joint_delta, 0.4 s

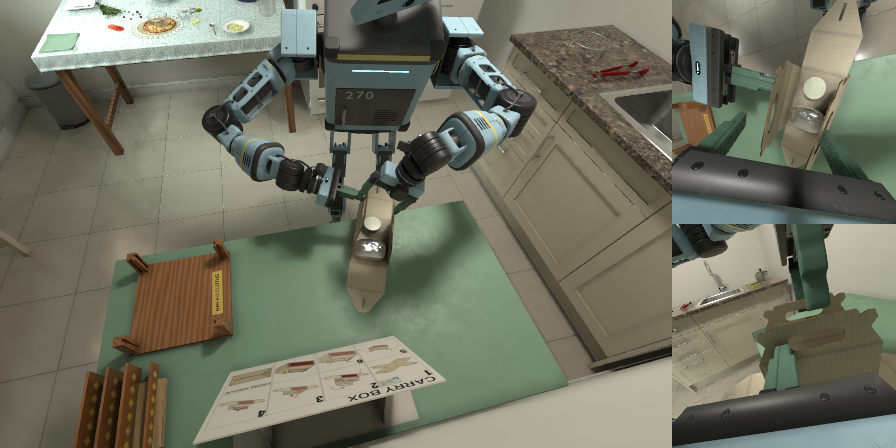R joints 76 49 -65 107 -54 33 -62, 495 -62 155, 16 96 -23, 99 -16 0, 0. L joints 117 15 -87 74 -71 77 -132, 548 -18 196, -7 -40 -91, 16 90 -41, 100. Torso joints 443. Base. Camera 1087 -153 873, -57 2 -82, 1 100 2

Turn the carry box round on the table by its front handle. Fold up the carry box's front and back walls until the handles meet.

R496478494495489476501501 L522453465475470535526473 B500500500
